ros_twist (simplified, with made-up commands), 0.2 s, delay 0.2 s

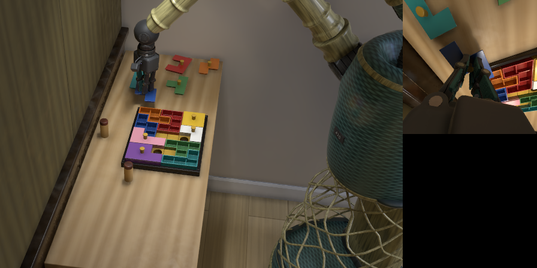R 717 -496 82, 1 0 -100, -46 89 0, 11. Camera 1086 1117 1291, -27 -71 -65, -95 29 7

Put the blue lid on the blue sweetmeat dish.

twist: {linear: {x: 0.056, y: 0.248, z: -0.002}, angular: {x: 0.02, y: -0.02, z: -0.12}}
gripper: {position: 0.000}
